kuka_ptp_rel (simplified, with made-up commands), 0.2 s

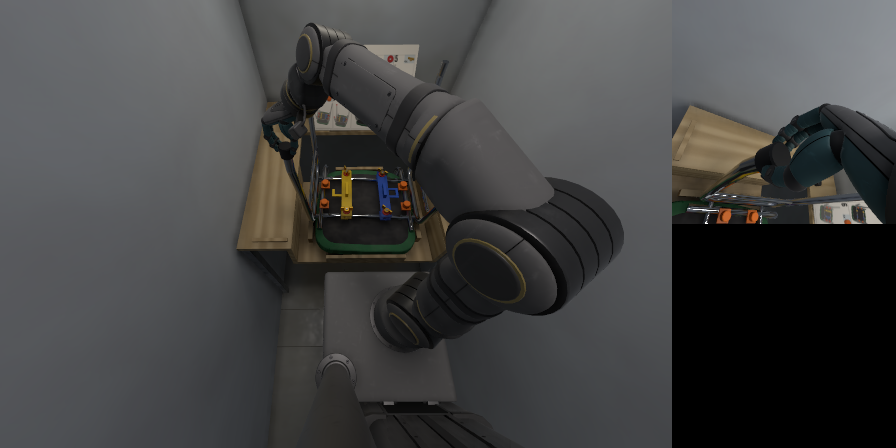R joints -39 -4 -8 98 21 55 -39, 378 268 484, 0 -2 -100, 46 89 -2, 23, tips 13 21 104, 20 57 105, 5 57 105. Torso joints 501. Base. Head 0 62. Camera 3 158 834, 47 0 -88, 0 -100 0

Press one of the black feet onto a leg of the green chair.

PTP_REL {A1 0.00, A2 -0.05, A3 0.03, A4 0.85, A5 0.18, A6 -0.76, A7 -0.32}
GRIP(8.4)
